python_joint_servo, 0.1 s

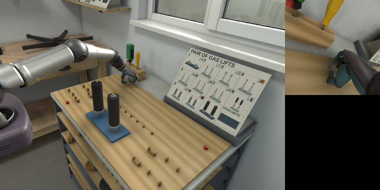R joints -16 84 28 31 112 -53 -105, 785 231 19, -1 1 -100, 91 -42 -1, 14, tips 17 26 106, 17 68 108, 6 43 74, -10 40 66, -21 39 59. Torso joints 719. Base. Camera 101 -680 629, 57 64 -52, 77 -64 5
arm.servo_j([-0.275, 1.458, 0.492, 0.540, 1.962, -0.927, -1.838])
arm.gripper.move(0.014)
arm.move_thumb(0.017, 0.026, 0.106)
arm.move_index(0.017, 0.068, 0.108)
arm.move_middle(0.006, 0.043, 0.074)
arm.move_ring(-0.010, 0.040, 0.066)
arm.move_little(-0.021, 0.039, 0.059)
torso.move(0.719)
base.move(0.000, 0.000, 0.000)

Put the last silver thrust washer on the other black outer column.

arm.servo_j([-0.279, 1.485, 0.491, 0.523, 1.955, -0.914, -1.831])
arm.gripper.move(0.015)
arm.move_thumb(0.017, 0.025, 0.106)
arm.move_ring(-0.010, 0.040, 0.065)
arm.move_little(-0.021, 0.039, 0.060)
